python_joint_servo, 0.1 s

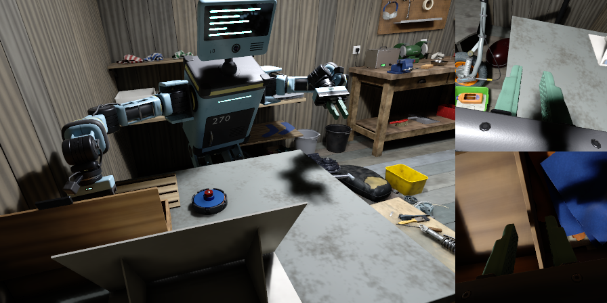R joints 126 72 -95 64 -87 78 4, 552 -633 90, 23 0 -97, -20 -98 -5, 33. L joints 119 48 -72 114 -130 63 53, 633 163 264, 83 -29 -47, -33 -94 1, 22. Torso joints 361. Base. Camera 1261 -553 558, -83 38 -42, 44 89 -7
right.servo_j([2.206, 1.258, -1.656, 1.118, -1.518, 1.363, 0.064])
right.gripper.move(0.033)
left.servo_j([2.080, 0.845, -1.258, 1.990, -2.262, 1.103, 0.918])
left.gripper.move(0.022)
torso.move(0.361)
base.move(0.000, 0.000, 0.000)

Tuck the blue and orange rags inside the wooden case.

right.servo_j([2.239, 1.315, -1.648, 1.235, -1.608, 1.332, 0.108])
right.gripper.move(0.073)
left.servo_j([2.080, 0.845, -1.258, 1.991, -2.262, 1.105, 0.918])
